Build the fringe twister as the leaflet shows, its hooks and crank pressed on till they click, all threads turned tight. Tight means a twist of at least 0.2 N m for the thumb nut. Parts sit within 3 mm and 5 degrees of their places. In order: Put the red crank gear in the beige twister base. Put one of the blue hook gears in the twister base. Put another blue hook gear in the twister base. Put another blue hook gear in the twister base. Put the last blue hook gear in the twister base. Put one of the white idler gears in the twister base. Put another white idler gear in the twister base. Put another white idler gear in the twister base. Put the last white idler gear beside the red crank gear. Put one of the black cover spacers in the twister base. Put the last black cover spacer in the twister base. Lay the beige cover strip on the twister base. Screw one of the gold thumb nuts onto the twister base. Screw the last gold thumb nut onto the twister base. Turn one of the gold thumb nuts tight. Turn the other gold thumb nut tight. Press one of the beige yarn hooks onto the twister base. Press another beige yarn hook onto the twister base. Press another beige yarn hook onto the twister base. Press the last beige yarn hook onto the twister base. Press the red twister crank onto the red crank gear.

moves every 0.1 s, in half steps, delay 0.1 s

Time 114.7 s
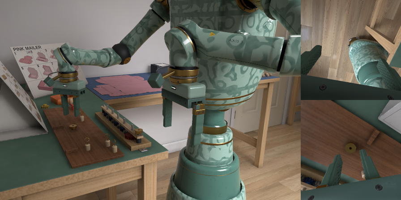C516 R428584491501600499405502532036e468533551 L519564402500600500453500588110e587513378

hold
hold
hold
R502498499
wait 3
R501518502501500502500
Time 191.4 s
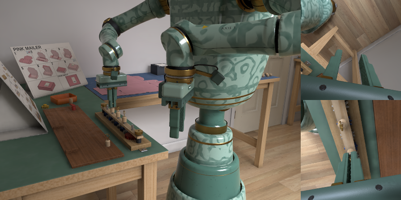C516 R464582512501600500412501452003e455506581 L517564403500600500464500407035e582499372

R501496502
hold
R501496502
R502474499
R501450494500504500500
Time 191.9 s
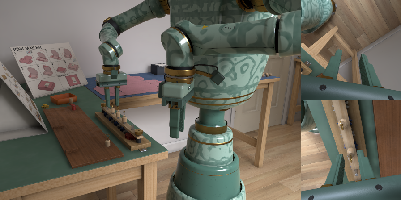C516 R464580512501600500412501452026e455506581 L517564403500600500464500407035e582499372

R502440485500518500500
R501446476500530500500
R502460470500536500500
R503476467500538500500
R503488467500538500500
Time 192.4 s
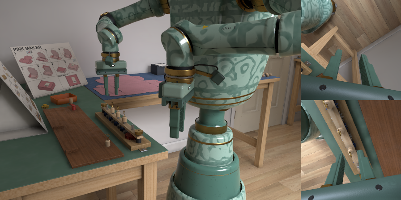C516 R464568506500600500404500472026e452500578 L517564403500600500464500407035e582499372

R503492467500538500500
R504496469499538498500
R502498470499538498500
R502500470500536500500
R503500467500536500500
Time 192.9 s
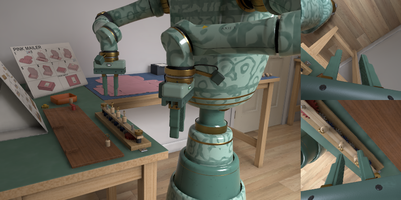C516 R465566498501600500400501507026e449500569 L517564403500600500464500407035e582499372

R503500467500538500500
R502498470500538500500
R504498469498536501500
R504498469498536501500
R504500469500538500500
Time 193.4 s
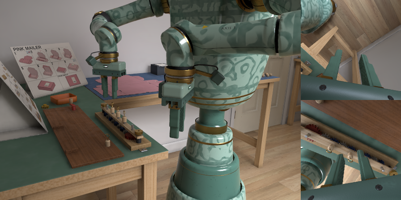C516 R465566490501600500408501539026e448500560 L517564403500600500464500407035e582499372

R501500468500538500500
R501500468500536500500
R502498470500536500500
R504498469498538501500
R504498469498538501500
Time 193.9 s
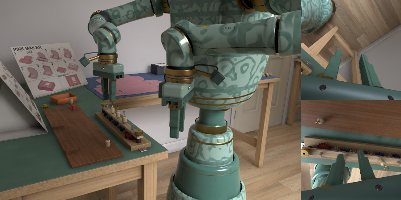C516 R466566482501600500427500568026e448499552 L517564403500600500464500407035e582499372

R502500470500538500500
R504500469499536498500
R503498467499536498500
R501498468498538501500
R502498470498538501500
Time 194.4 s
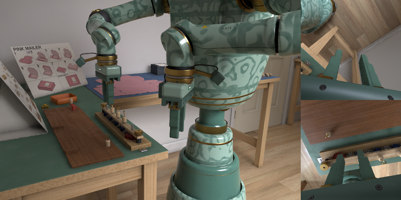C516 R466566473501600500454500589026e448499543 L517564403500600500464500407035e582499372

R504500469500536500500
R502500470500536500500
R504500469500538500500
R504500469500538500500
R501504468500536500500
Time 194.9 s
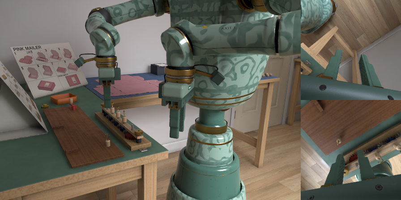C516 R467567465501600500487500599026e449498535 L517564403500600500464500407035e582499372

R501512468498536501500
R502524470498536501500
R503548475500532500500
R503570482500524500500
R504570491498514501500
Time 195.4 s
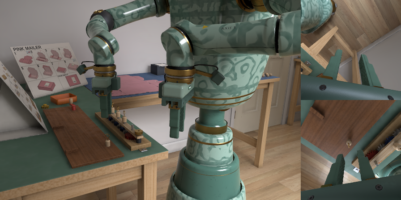C516 R467574457501600501518499598026e453500527 L517564403500600500464500407035e582499372

R501552497498504501500
R498528501
hold
R501500502
hold
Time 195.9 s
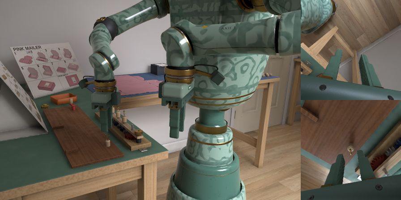C516 R467584457501600500521500598026e456507525 L517564403500600500464500407035e582499372

R501502502
R500518500
R502534499
R502540499
R501536502
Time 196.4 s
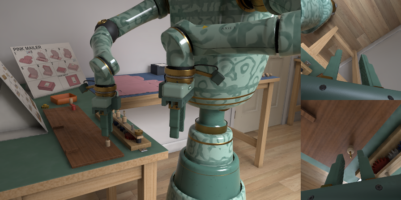C516 R467588456501600500521500598026e457509525 L517564403500600500464500407035e582499372

R501522502
hold
R500500500
hold
R498498501500500500474
hold
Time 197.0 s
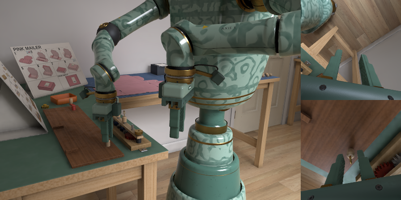C516 R467592456501600500521500598026e459512524 L517564403500600500464500407035e582499372

hold
hold
R503496501
R503476501
R501450502
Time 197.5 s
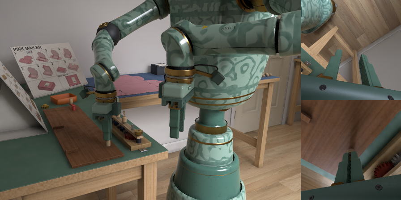C516 R467592457501600500521500598003e459512524 L517564403500600500464500407035e582499372

R498424508500492500500
R496412517500482500500
R494428528500472500500
R494454535502466499500
R491478539502462499500
